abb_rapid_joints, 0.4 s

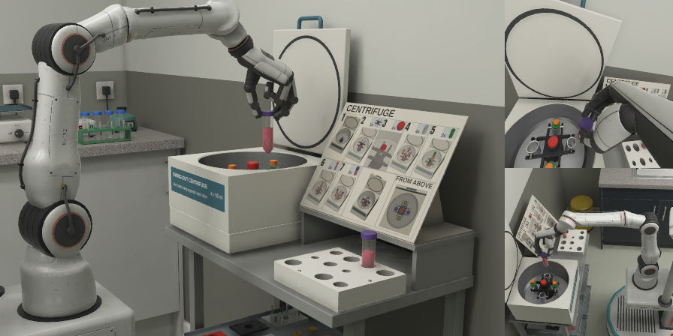R joints -9 0 86 -26 63 27, 668 104 348, 15 30 -94, 90 -44 0, 27, tips 21 42 176, 34 90 178, 9 90 178, -14 61 80, -31 59 72. Torso joints 345. Base. Camera -341 -1316 531, 55 81 -19, 83 -56 0
MoveAbsJ [-8.6,0.1,85.7,-25.9,63.2,27.1], vmax, fine, tool0;
g_MoveTo 26.9;
Set_thumb [21.2,41.7,176.3];
Set_index [33.8,89.7,177.7];
Set_middle [9.1,90.2,177.7];
Set_ring [-14.0,61.2,79.7];
Set_little [-31.0,59.3,72.0];
Set_torso [344.5];
Set_base [0.0,0.0,0.0];

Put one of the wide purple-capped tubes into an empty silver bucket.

MoveAbsJ [-18.8,4.7,81.7,-30.3,63.6,34.8], vmax, fine, tool0;
g_MoveTo 12.2;
Set_thumb [22.2,53.7,173.3];
Set_index [32.7,84.2,176.2];
Set_middle [8.9,85.0,176.0];
Set_ring [-14.2,60.8,79.8];
Set_little [-30.2,58.8,72.4];
Set_base [-0.1,0.0,0.0];
